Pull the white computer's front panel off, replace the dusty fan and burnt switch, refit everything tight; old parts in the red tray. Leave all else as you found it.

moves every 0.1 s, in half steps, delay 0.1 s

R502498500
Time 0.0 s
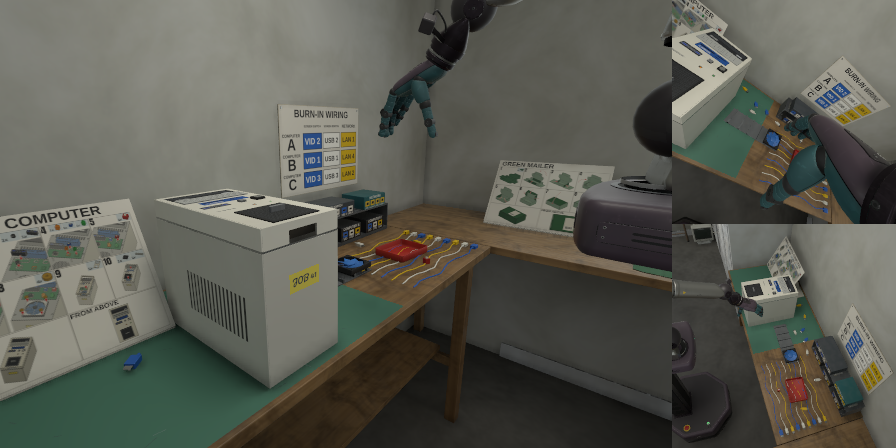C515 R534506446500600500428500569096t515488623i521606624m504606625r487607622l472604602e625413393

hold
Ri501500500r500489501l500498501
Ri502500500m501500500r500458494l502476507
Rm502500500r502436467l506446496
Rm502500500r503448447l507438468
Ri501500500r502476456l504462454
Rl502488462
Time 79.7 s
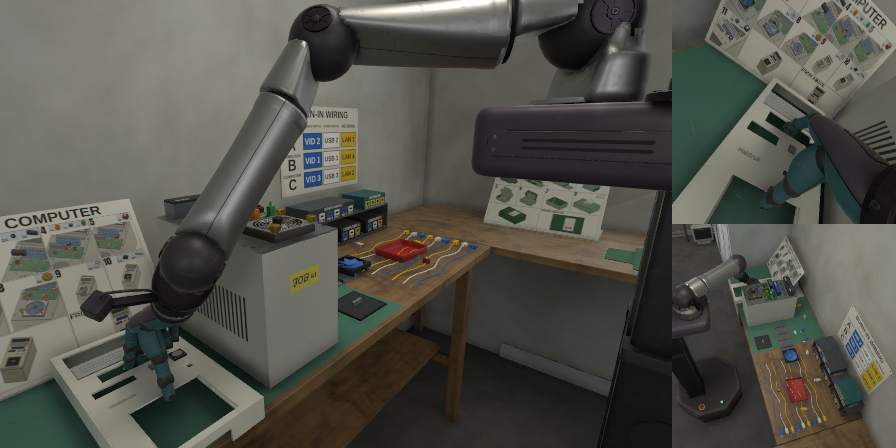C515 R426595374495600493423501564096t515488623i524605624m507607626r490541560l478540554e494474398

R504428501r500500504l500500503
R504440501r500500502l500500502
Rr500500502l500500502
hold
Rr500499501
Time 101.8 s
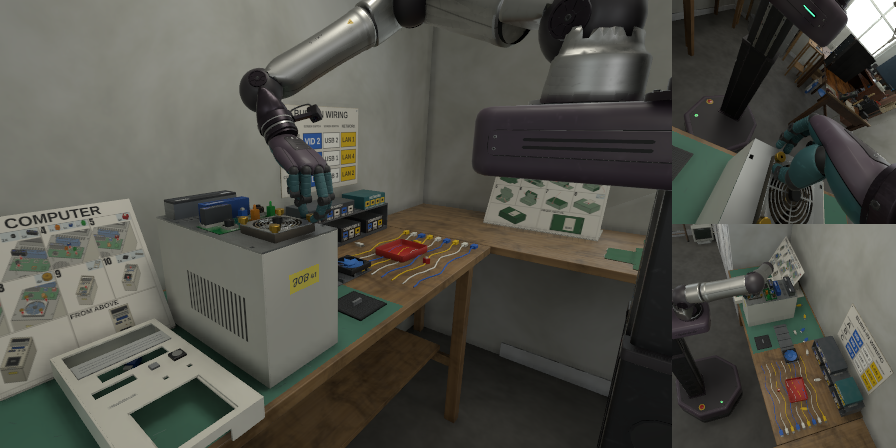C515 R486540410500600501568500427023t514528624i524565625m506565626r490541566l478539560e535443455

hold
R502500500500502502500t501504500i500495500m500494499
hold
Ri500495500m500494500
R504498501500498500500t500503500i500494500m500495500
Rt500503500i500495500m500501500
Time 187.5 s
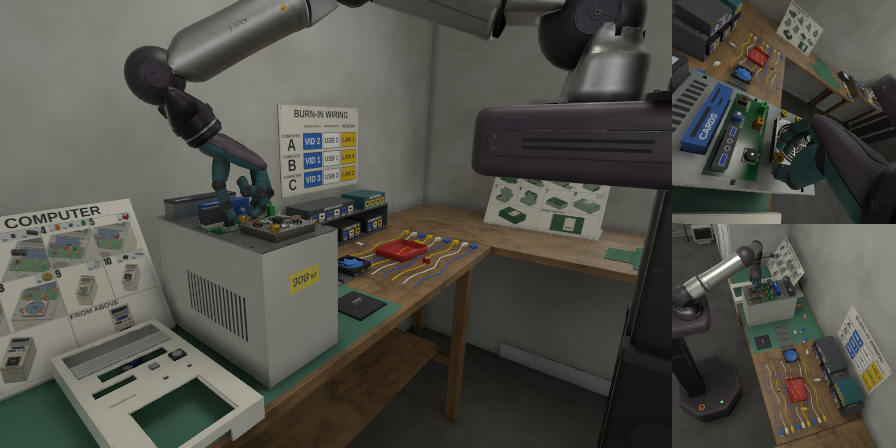C515 R457539407499600501594501535022t515528625i524565625m506565625r490540566l479539559e505447423

R504506503498656500500
R504504503498644500500e541534582
R502504502498624500500e550536588
R502502500498586500500
hold
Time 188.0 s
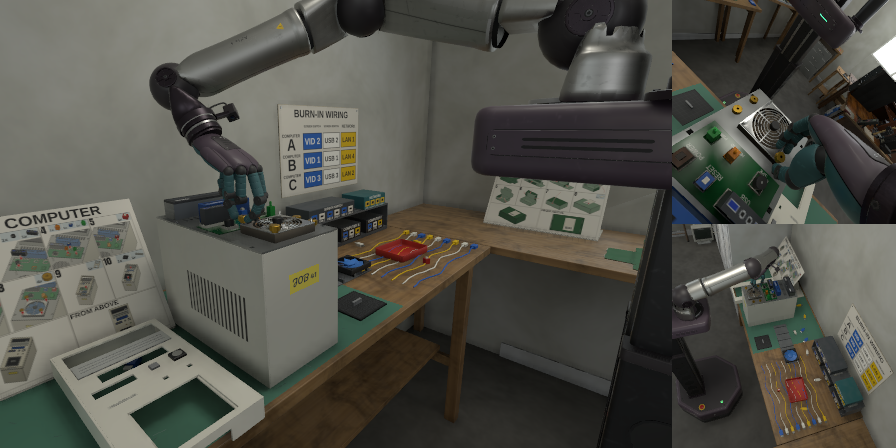C515 R457540407500600501582501443022t515528625i524565625m506565625r490540566l479539559e513454438

hold
R502498498
hold
hold
R504498501500502500500t500505500i500496500m500496500
Ri500495500
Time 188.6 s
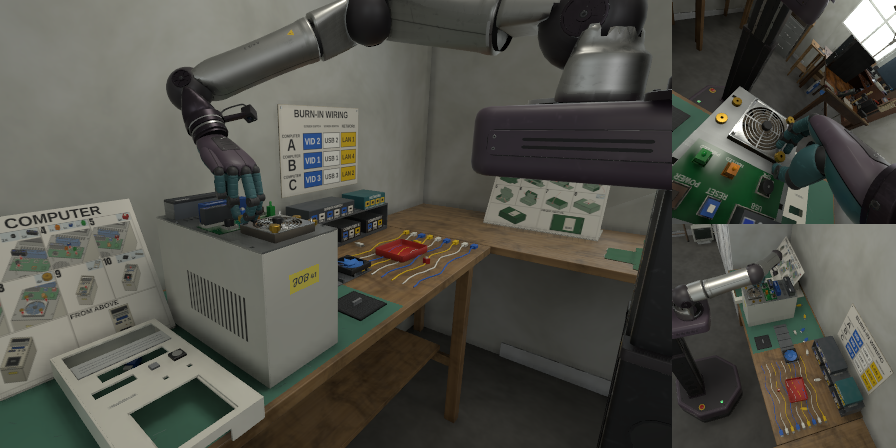C515 R457540407500600500573500432022t515528625i524565625m506565625r490540566l479539559e514455440

R504498501500500500500t500505500i500495500m500495500
Rt500505500i500495500m500495500
Rt500505500i500495500m500495500
R502498500500494500500t500500499i500495500m500501500
R502498500500470500500t500503499i500499499m500499499
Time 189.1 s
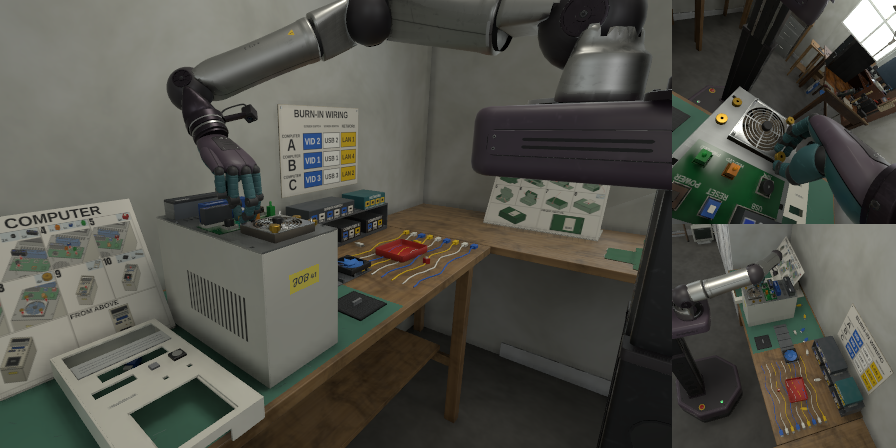C515 R457540407500600500573500432010t515533625i524558626m506559626r490540566l479539559e514455440

R502500500500440500500t501509497i499497498m500496498l500500499
R502498498500404502500t501513496i499496498m500493497r500500497l501500497
R502498498500376500500t501512497m500494498
R504498499500358500500t500512497i499494499m499494498r500500497
R504496499502350498500t500513496i498494498m499493497r500500497l501501497
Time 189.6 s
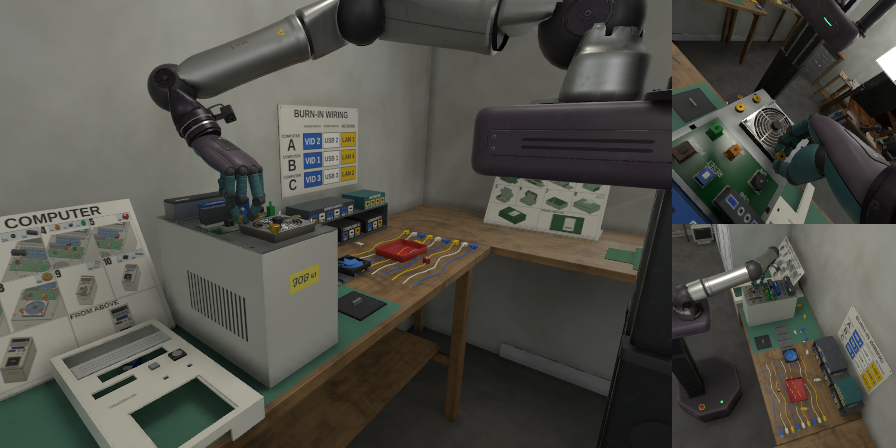C515 R457540407499600500597501477009t516535624i524558625m507559625r490540563l479539557e507455430

R504496499502346498500t500515495i498493498
R504498499502344498500m500493497r500500497
R504498499502344498500t500516495r500500497l500500498
R504498501502344498500l500500498
R504498501502344498500r499501497
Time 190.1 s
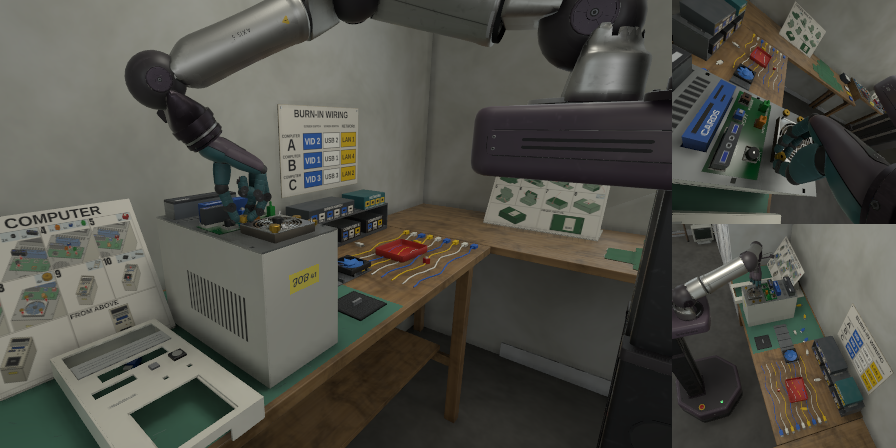C515 R457540407499600500569501572008t515535625i524557625m506558625r491540559l479540553e507445425

R504498501500344498500e544436528
R506498501500344500500l500501499
R506498501500344500500
R506498501500344500500
R506498501502344500500i499495498r500501499l500501499e586450568
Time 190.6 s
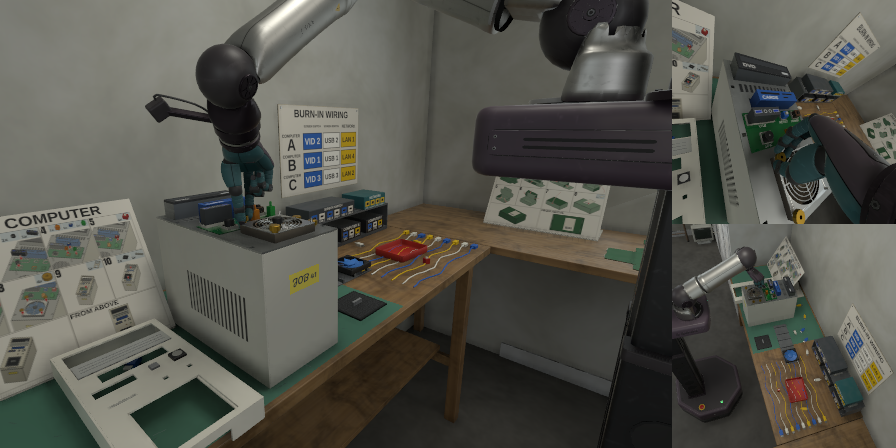C515 R457540407500600500471500596008t515534625i523556625m506558625r490541557l479541552e518432432

R506498501502344500500
R508498501500344500500
R508498503500350500500
R508498503500358500500
R506500503500368502500
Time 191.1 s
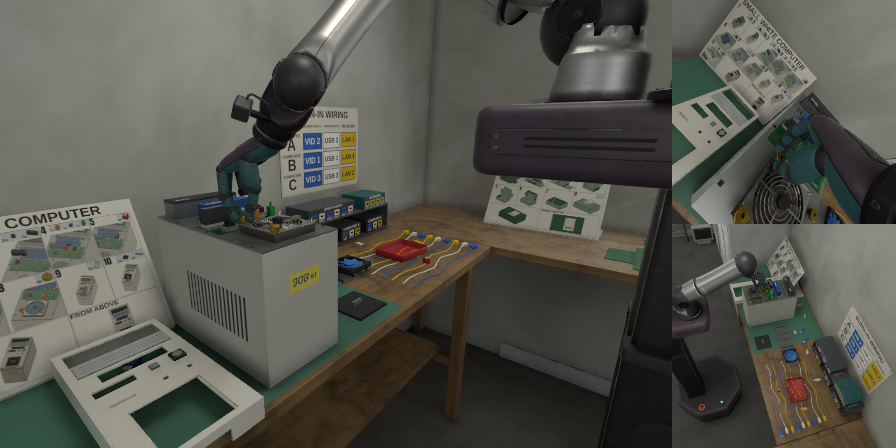C515 R457540407501600501403501524008t515534625i524556625m506558625r490542556l478542551e533424442

R504498503498376502500
R502498502498378502500
R502496502498376502500
R501496504498370500500e447510452
R501496504498364498500m500496498r500501500
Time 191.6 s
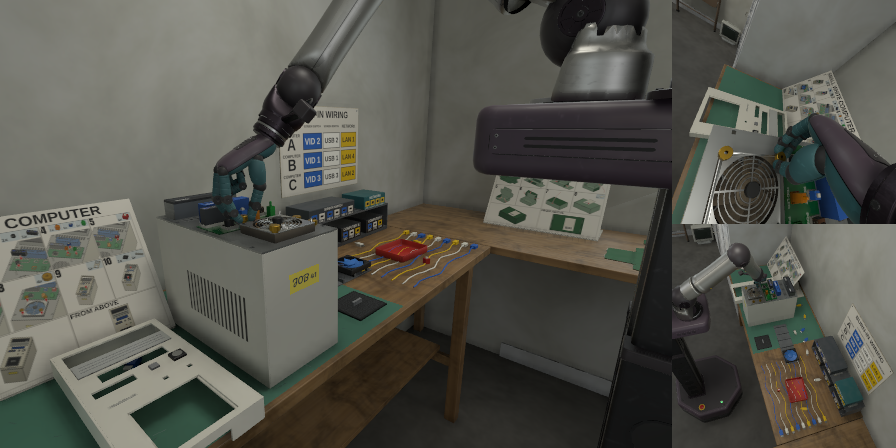C515 R457540407499600501418500442008t515534625i524556625m506557625r490542556l478542551e529418431

R502498502500356498500
R502498502500352498500e430568482
R502498502500348498500
R502498502500346498500
R502498500500344498500
